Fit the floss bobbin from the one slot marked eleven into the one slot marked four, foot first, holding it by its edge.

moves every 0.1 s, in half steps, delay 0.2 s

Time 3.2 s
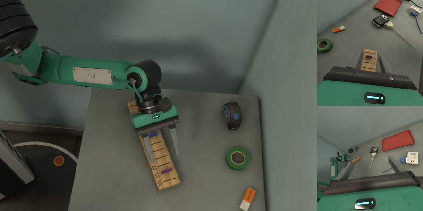C561 R439647227580551530511537408110e332686217 L509719337526563427406500466056e414718408

hold
hold
hold
L497498502
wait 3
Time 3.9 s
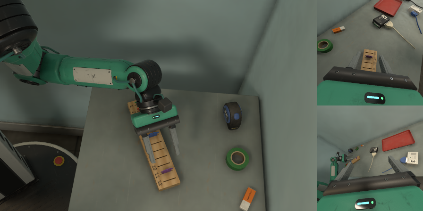C561 R439647227580551530511537408110e332686217 L509719338526563427406501466056e414718408

L502510492500500500496
L506522480500500500493
L508536476
L508544479500500500497
L505538485
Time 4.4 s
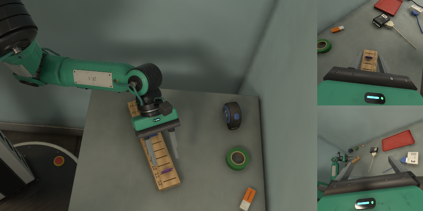C561 R439647227580551530511537408110e332686217 L510721335526563427406501466049e414719406

L502528492500500500497e494504483
L499516498
L497506499
L498502501
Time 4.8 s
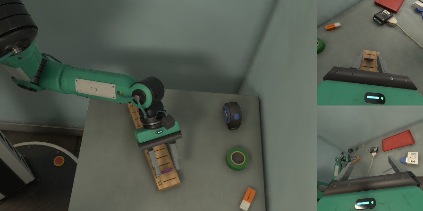C561 R439647227580551530511537408110e332686217 L511730332526563427406500466043e413720403

hold
hold
L501498502
L501498502500500500495
hold
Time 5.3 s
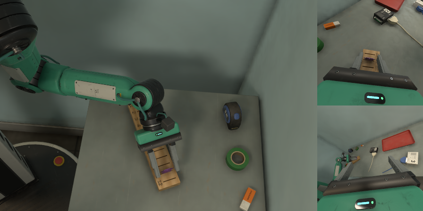C561 R439647227580551530511537408110e332686217 L511731331526563427406500466043e413720402

hold
L498498501499500498495
hold
L498498501500500500495
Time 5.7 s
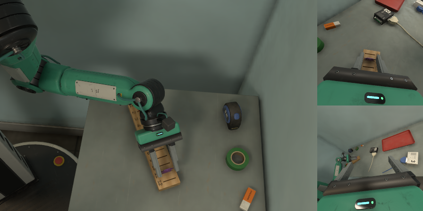C561 R439647227580551530511537408110e332686217 L512731331526563427406500466034e413720402

hold
L500500500500500500495
L501500502500500500504
hold
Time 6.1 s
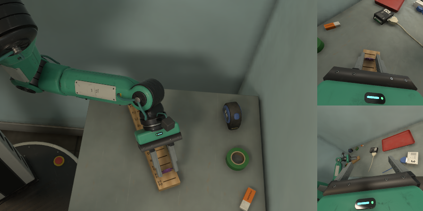C561 R439647227580551530511537408110e332686217 L512731331526563427406501466034e413720402

hold
L498498501
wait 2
L498494501
L498486501
L498478501
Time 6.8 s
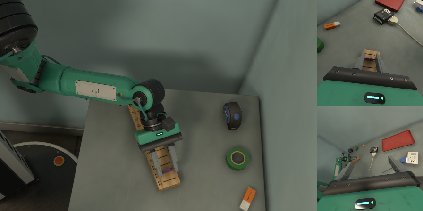C561 R439647227580551530511537408110e332686217 L512731331526563427406501466034e413720403

L499472503
L498470504
L497470507
L494468513
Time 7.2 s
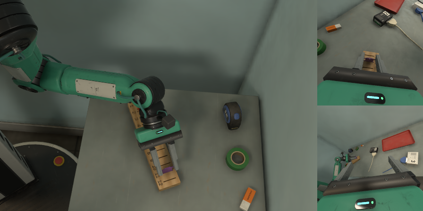C561 R439647227580551530511537408110e332686217 L512726332526563427406501466034e415720404

L490468525
L485472543e488490522
L479480556e475486528
L473486569e462478536
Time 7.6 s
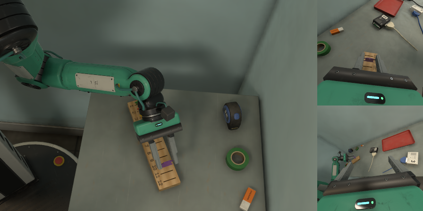C561 R439647227580551530511537408110e332686217 L510720335526563427406501466034e414718408

L471492580e453470542
L469498584e448466538
L469504582e448466533
L474510574e452470526
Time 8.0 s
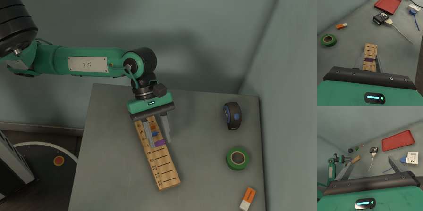C561 R439647227580551530511537408110e332686217 L506717349526563427406501466034e407714414

L477514564e461476518
L483518544
L490520525
L494520513
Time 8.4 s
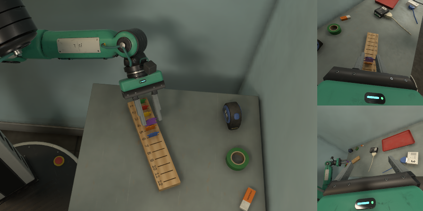C561 R439647227580551530511537408110e332686217 L499720366526563427406501466034e395707420

L495516508
L498508504
hold
hold
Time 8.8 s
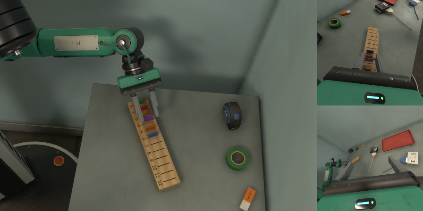C561 R439647227580551530511537408110e332686217 L498724368526563427406501466034e393706419

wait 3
L498502501
L497506502
L497510502
L497510502
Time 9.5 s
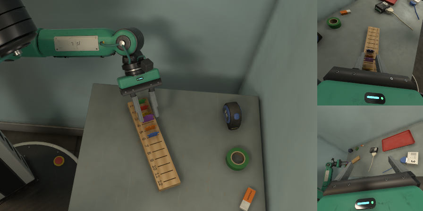C561 R439647227580551530511537408110e332686217 L499724368526563427406501466034e393706419

L498510501
L499508503
L499508503
L498508501
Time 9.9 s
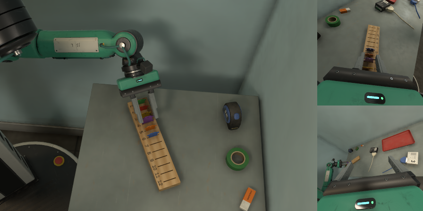C561 R439647227580551530511537408110e332686217 L498727368526563427406501466034e393707419

L498508501
L498508501
L498508501
L498510501
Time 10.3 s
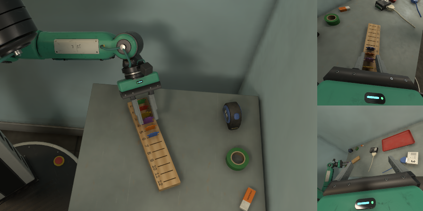C561 R439647227580551530511537408110e332686217 L498728368526563427406501466034e392707418

L498510501
L498506501
L500502500
hold
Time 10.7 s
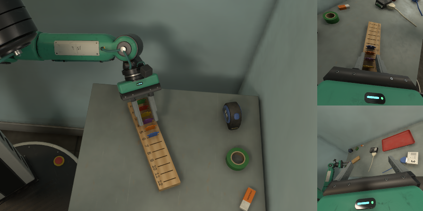C561 R439647227580551530511537408110e332686217 L498731368526563427406501466034e392707417

hold
L499502503500500500516
hold
R499498503 L500500500
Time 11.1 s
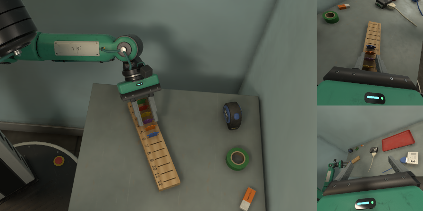C561 R439647227580551530511537408110e332686217 L498731368526563427406500466044e392707417

hold
L498498501500500500504
L498488504
L495472508500500500505
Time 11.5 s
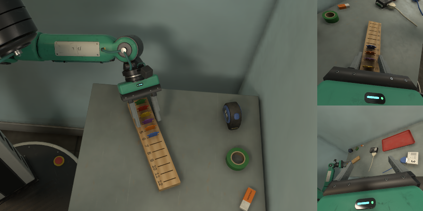C561 R439647227580551530511537408110e332686217 L498731368526563427406500466054e392707417

L493454519e500490514
L489438531499500498506
L486436537
L485444540500500500505
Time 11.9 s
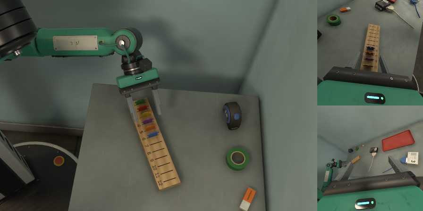C561 R439647227580551530511537408110e332686217 L497722372527563427406501466065e391704421

L487458535
L488472526
L494484516
hold
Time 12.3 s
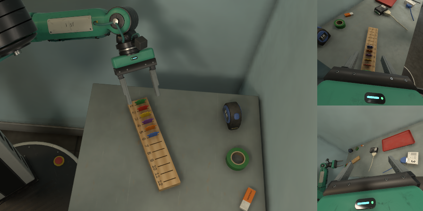C561 R439647227580551530511537408110e332686217 L494713379527563427406501466070e390700426

hold
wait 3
L499502503
hold
hold
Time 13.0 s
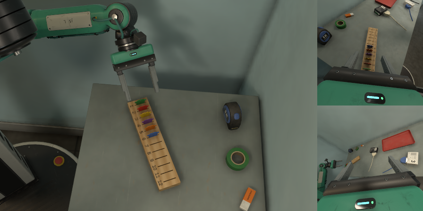C561 R439647227580551530511537408110e332686217 L494712379526563427406501466070e390699427

hold
hold
hold
hold
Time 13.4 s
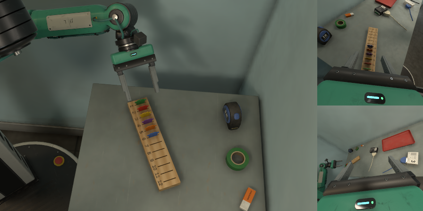C561 R439647227580551530511537408110e332686217 L494713380526563427406501466070e390699427

hold
hold
hold
hold
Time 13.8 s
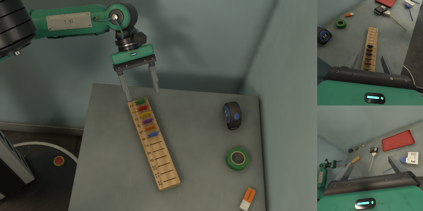C561 R439647227580551530511537408110e332686217 L494713380526563427406501466070e390699427

hold
hold
hold
hold
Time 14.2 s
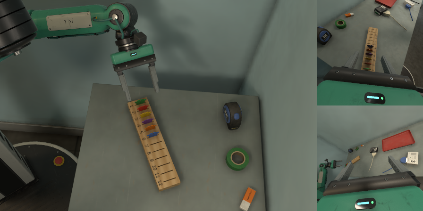C561 R439647227580551530511537408110e332686217 L494713380526563427406501466070e390699427

done
